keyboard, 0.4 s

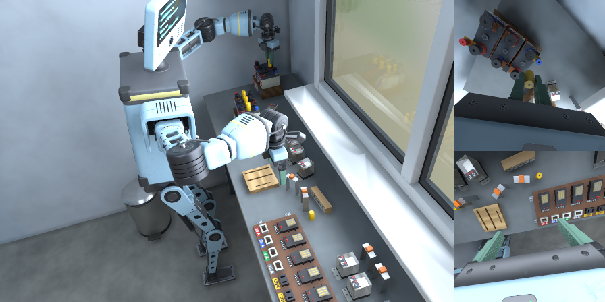R 40 863 870, 0 100 1, 23 1 -97, 110. L 93 894 1724, 0 100 0, 59 0 -80, 19. Base. Camera 1113, -10 65 75, 99 15 0

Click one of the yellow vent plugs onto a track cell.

L> a28 f21 w99 q5 x19
